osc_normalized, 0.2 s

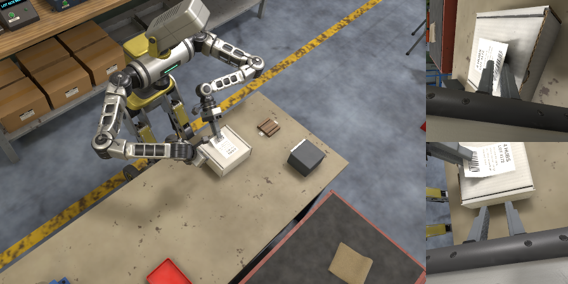R 484 -152 125, 2 63 -78, 100 -3 0, 28. L 437 -14 89, 75 -27 -60, -62 3 -78, 12. Base. Camera 1025 -786 1429, -35 45 -82, 70 70 8

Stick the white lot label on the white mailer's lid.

[0.000, 0.000, 0.000, 0.000, 0.000, 0.000, 0.50, 0.000, 0.000, 0.000, 0.000, 0.000, 0.000, 0.78, 0.000, 0.000, 0.000]
